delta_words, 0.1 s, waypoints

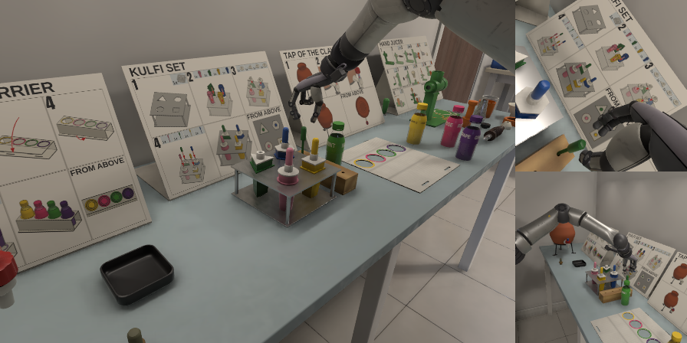R 122 254 790, 0 100 0, -84 0 54, 31, tips 13 18 104, 20 62 105, 5 61 105, -9 34 55. Base. Camera 399, 1 46 89, 100 -2 0

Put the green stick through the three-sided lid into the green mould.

R down 1 tipaway 0 close 1t499500500i500500500m500499499r500500500 B500501500
